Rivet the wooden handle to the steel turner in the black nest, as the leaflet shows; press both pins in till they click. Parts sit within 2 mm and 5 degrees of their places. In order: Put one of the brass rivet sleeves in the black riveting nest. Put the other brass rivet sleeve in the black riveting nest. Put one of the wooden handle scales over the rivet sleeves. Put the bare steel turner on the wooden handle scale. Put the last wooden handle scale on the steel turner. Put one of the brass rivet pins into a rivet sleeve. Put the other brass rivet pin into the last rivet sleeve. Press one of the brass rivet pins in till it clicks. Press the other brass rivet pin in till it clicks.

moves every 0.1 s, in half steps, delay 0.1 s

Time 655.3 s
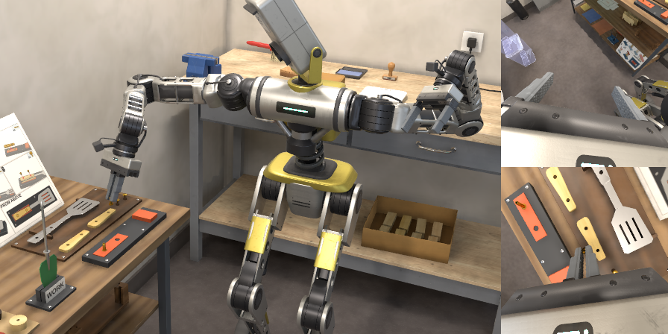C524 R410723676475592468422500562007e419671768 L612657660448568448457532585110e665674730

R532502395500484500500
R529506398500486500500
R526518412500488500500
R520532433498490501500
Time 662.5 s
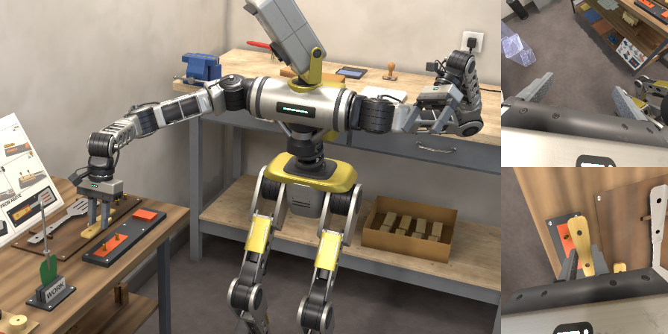C524 R409724642493598484408500539026e425681721 L612657660448568448457532585110e665674730

R525520493
R509516498
R500510500
hold
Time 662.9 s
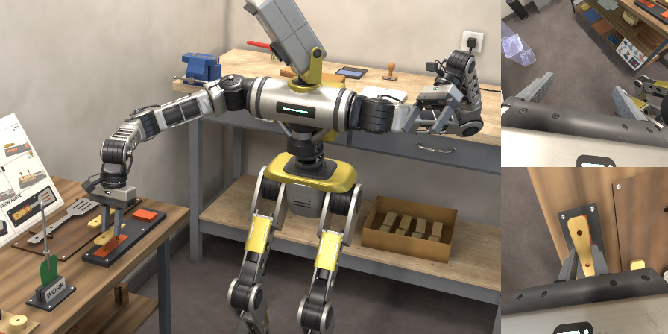C524 R416727640494598484408501540026e426683720 L612657660448568448458532585110e665674730

hold
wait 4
R500502500
R500504500
R502506501
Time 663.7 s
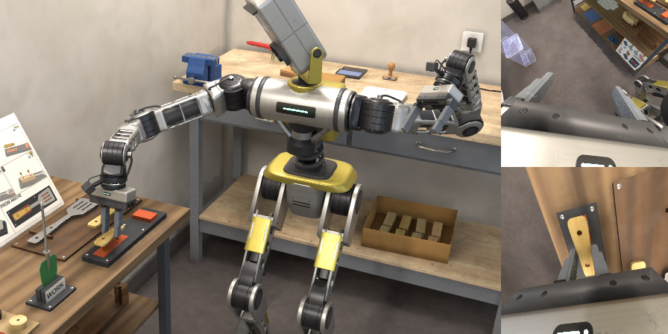C524 R416728640494598484408501540026e426683720 L612657660448568448458532585110e665674730

R502506501
R500506500
R498506499
R500506500
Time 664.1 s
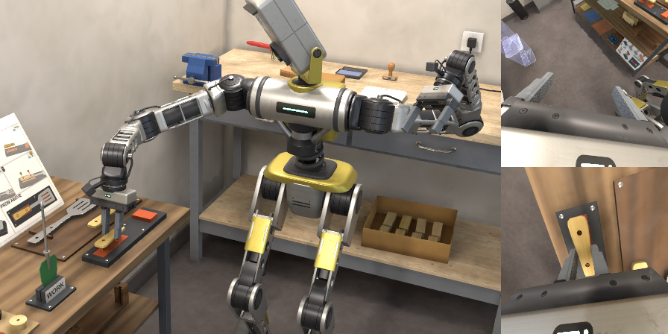C524 R416730640494599484408501540026e426684720 L612657660448568448457532585110e665674730

R500504500
hold
hold
R500500500
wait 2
R500508500
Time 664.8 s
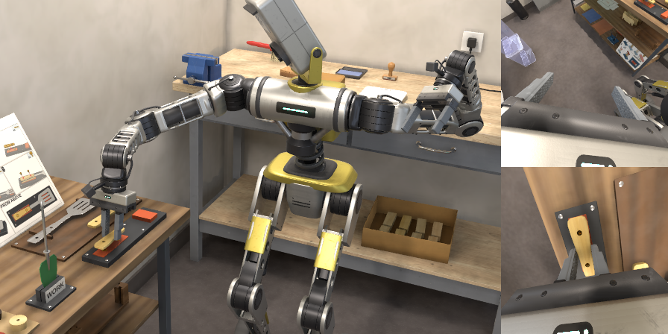C524 R416730640494598484408501540026e426684720 L612657660448568448458532585110e665674730

R500516500
R500520500
R502518501
R502512501
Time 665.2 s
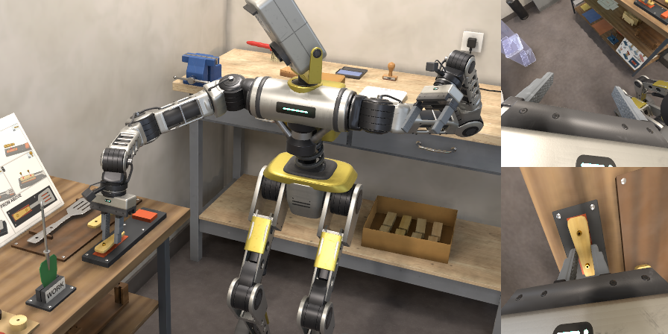C524 R416734640494599484408500540026e426685721 L612657660448568448458532585110e665674730

R500504500
hold
hold
R500500500500500500512
hold
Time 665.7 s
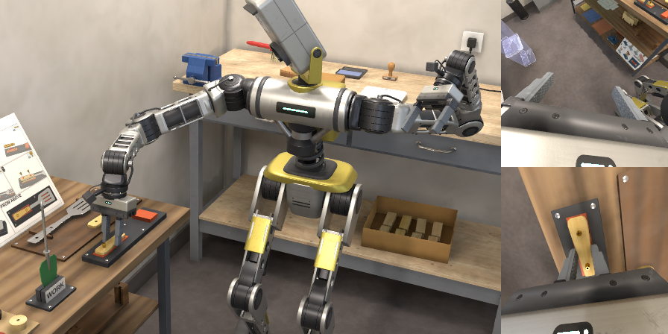C524 R416735640494599484408501540031e427685721 L612657660448568448458532585110e665674730

hold
hold
R500492500
R500480500
R489464507
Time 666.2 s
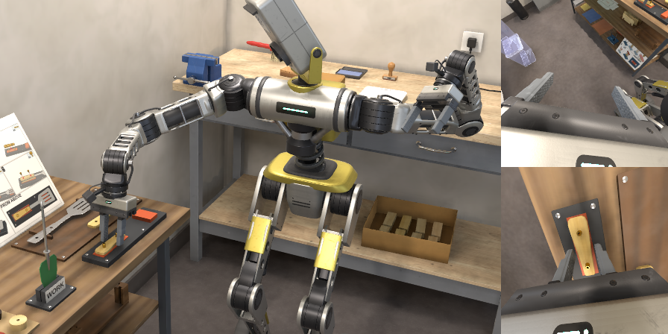C524 R416733640494599484408500540038e426685721 L612657660448568448458532585110e665674730

R474454517498500501500
R453456532493500504500
R436470546491500503500
R426486553491498503500
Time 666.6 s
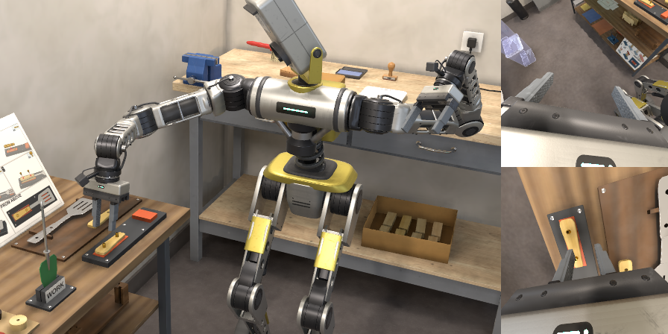C524 R409725645492598481408500540038e424682725 L612657660448568448458532585110e665674730

R421494554490498505500
R421498554490500505500
R423500554488500505500
R424504552488500505500
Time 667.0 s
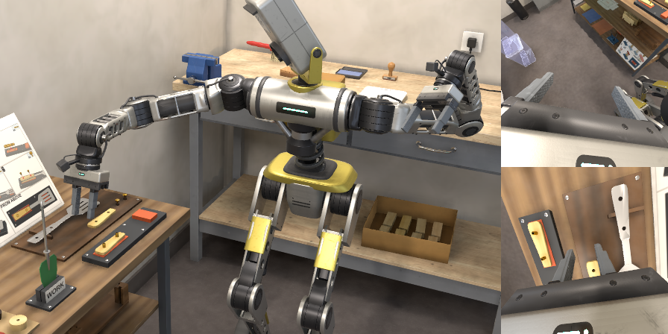C524 R392723657489596473408500539038e420680738 L612657660448568448458532585110e665674730

R424508550490500505500
R437518544493500504500
R452528534493500502500
R471530519
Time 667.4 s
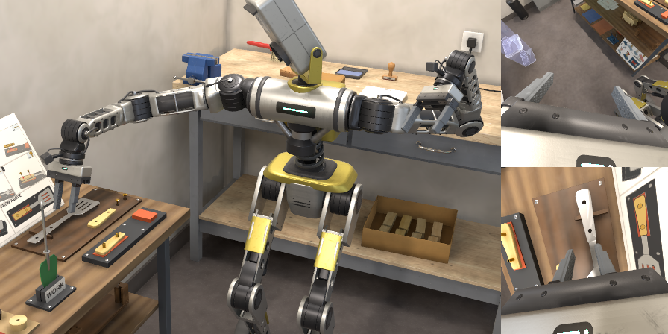C524 R378726667486593467408500539038e418679748 L612657660448568448458532585110e665674730

R489524507
R499516502
hold
R500502500
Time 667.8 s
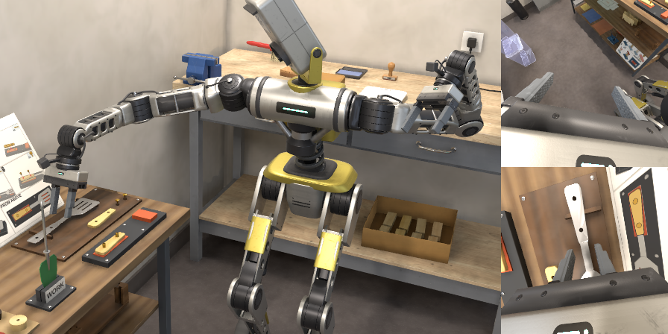C524 R375731668486593466408501539038e419680750 L612657660448568448457532585110e665674730

hold
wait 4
R500510500
R500520500499500502500
R500524500
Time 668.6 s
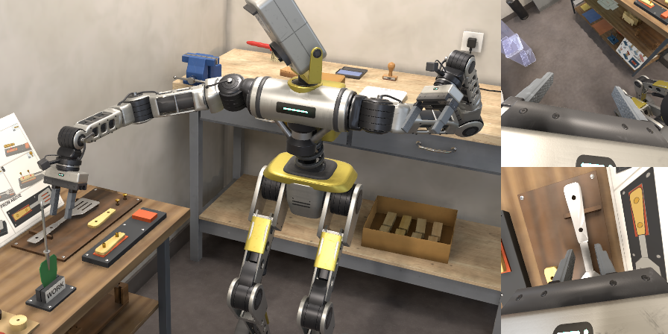C524 R375732668486593466408500539038e419680750 L612657660448568448457532585110e665674730

R499522502
R500516500
R500510500
hold
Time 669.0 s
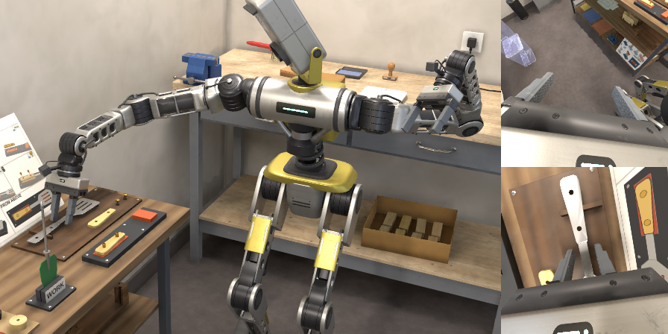C524 R375736668485593465408500539038e419681750 L612657660448568448458532585110e665674730

hold
hold
R500500500500502500462
hold
R500500500500500500500
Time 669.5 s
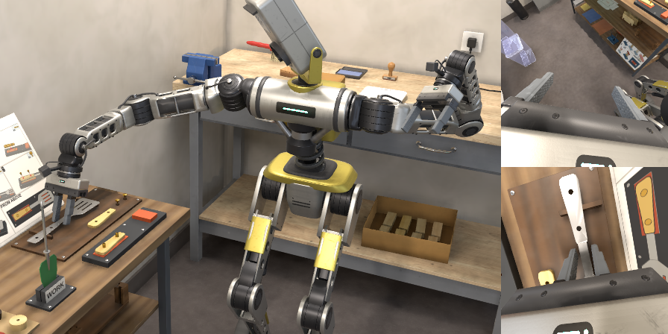C524 R375736668485593466408500540015e419682750 L612657660448568448458532585110e665674730

hold
R500492500
R500478500
R514460496
R539448489
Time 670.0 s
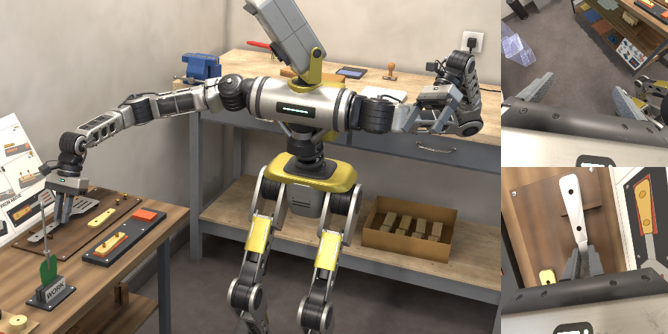C524 R375735668485593466408500539015e419681750 L612657660448568448458532585110e665674730

R568454481
R591470475
R602486472
R607496472
